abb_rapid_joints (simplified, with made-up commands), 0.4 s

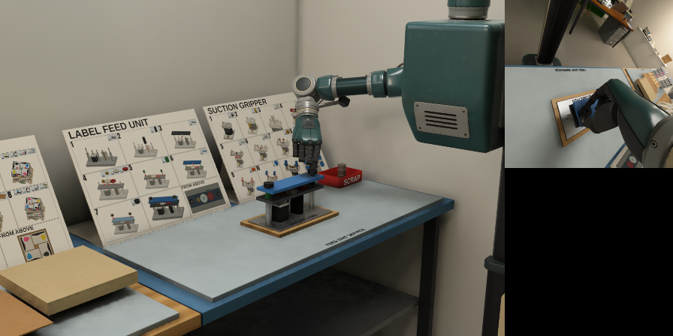R joints 69 38 -77 64 111 -94 -109, 543 -176 133, 1 1 -100, -68 73 0, 10, tips 16 28 125, 15 63 126, 6 43 74, -10 40 66, -21 39 59. Torso joints 769. Base. Camera -529 1175 597, 67 -70 -26, -72 -69 0
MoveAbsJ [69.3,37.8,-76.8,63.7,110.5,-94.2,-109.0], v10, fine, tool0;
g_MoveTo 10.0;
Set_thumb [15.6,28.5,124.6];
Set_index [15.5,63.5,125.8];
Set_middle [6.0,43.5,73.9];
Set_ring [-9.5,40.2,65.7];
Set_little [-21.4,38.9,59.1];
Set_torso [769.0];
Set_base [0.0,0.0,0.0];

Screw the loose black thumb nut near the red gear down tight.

MoveAbsJ [64.4,49.1,-74.0,78.6,110.4,-71.1,-77.3], v150, fine, tool0;
g_MoveTo 0.0;
Set_thumb [16.6,51.5,116.6];
Set_index [18.5,42.5,117.8];
Set_middle [6.1,43.6,68.7];
Set_ring [-9.5,40.2,61.4];
Set_little [-19.8,38.9,54.3];
Set_base [0.0,-0.2,0.0];
